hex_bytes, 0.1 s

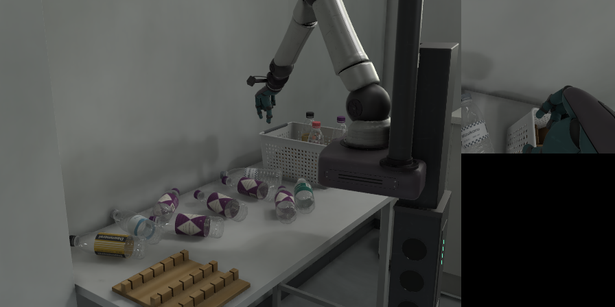R 113 446 1922, 5 99 10, -41 -7 91, 28, tips 15 17 124, 15 76 125, 6 43 74, -10 40 66, -22 39 60. Base. Camera 1453, -1 29 96, 100 2 0

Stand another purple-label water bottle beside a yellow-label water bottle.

8B97AD82E8098088CBB5B800800800800800800800800800800800800800800800800800800
